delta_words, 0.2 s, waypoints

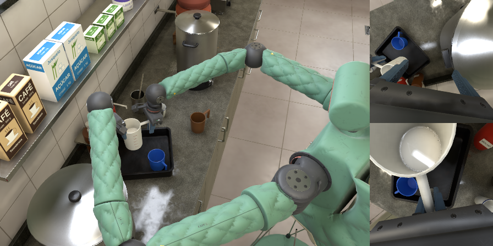R -165 1187 1047, -18 98 -9, -47 0 88, 14. L -282 994 801, 0 100 0, -74 0 -67, 110. Camera 2257, 0 74 67, 100 0 0

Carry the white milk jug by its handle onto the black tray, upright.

R left 38 down 9 near 32 ccw 3 tipleft 1 close 13 L right 0 tipaway 0
